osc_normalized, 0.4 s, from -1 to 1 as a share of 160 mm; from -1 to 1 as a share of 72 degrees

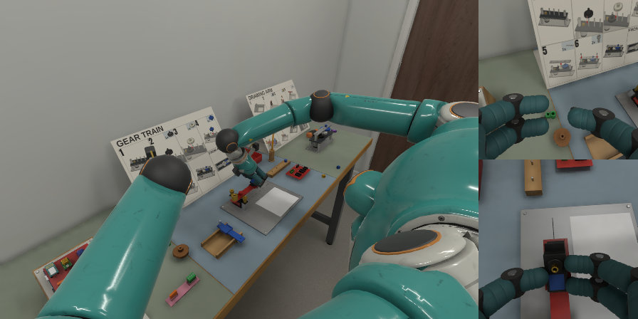R 520 -104 74, -6 -51 -86, -100 3 4, 14, tips 0 -18 129, 12 13 130, -12 14 130. L 522 258 235, 70 -29 -65, -38 -92 0, 16, tips 0 17 130, 12 -16 131, -12 -16 130. Base. Camera 87 474 589, 57 -65 -51, -76 -65 -2

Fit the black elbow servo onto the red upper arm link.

[-0.004, -0.013, 0.041, 0.174, -0.023, 0.001, 1.00, 0.000, 0.000, 0.000, 0.000, 0.000, 0.000, 0.000, 0.000, 0.000, 0.000, 0.000, 0.000, 0.000, 0.000, 0.000, 0.73, 0.000, 0.000, 0.000, 0.000, 0.000, 0.000, 0.000, 0.000, 0.000, 0.000, 0.000, 0.000]
